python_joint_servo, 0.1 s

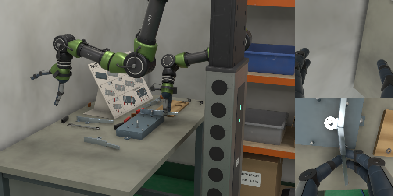R joints -6 -36 111 33 -78 73, 213 -168 858, 9 -13 -99, 23 -96 14, 1, tips 0 -10 144, 12 8 146, -12 8 146. L joints 0 8 97 0 -101 0, 621 221 1022, 71 0 -71, -71 0 -71, 126, tips 0 75 145, 12 -74 147, -12 -74 147. Torso joints 798. Base. Camera -558 1832 1549, 38 -88 -28, -92 -40 0
right.servo_j([-0.102, -0.633, 1.937, 0.569, -1.368, 1.282])
right.gripper.move(0.001)
right.move_thumb(0.000, -0.010, 0.144)
right.move_index(0.012, 0.008, 0.146)
right.move_middle(-0.012, 0.008, 0.146)
left.servo_j([-0.001, 0.148, 1.695, -0.004, -1.757, 0.000])
left.gripper.move(0.126)
left.move_thumb(0.000, 0.075, 0.145)
left.move_index(0.012, -0.074, 0.147)
left.move_middle(-0.012, -0.074, 0.147)
torso.move(0.798)
base.move(0.000, 0.000, 0.000)

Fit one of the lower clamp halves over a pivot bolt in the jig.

right.servo_j([-0.106, -0.631, 1.924, 0.572, -1.355, 1.277])
right.gripper.move(0.000)
right.move_thumb(0.000, 0.018, 0.128)
right.move_index(0.012, -0.018, 0.131)
right.move_middle(-0.012, -0.017, 0.132)
